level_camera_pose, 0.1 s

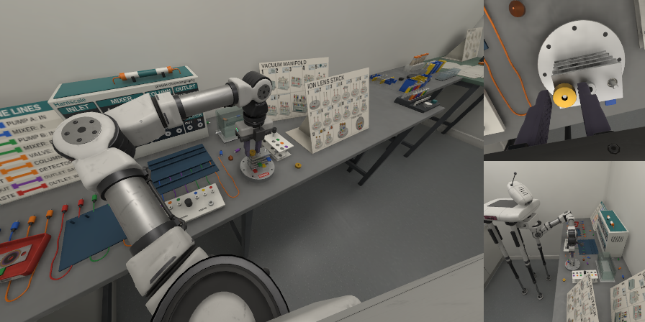R 38 390 433, 0 100 0, 91 0 42, 31. Base. Camera 505, 0 71 70, 100 0 0
R509598358500600500591500542031 B500500500

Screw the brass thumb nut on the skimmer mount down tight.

R510598358500600500557500582031
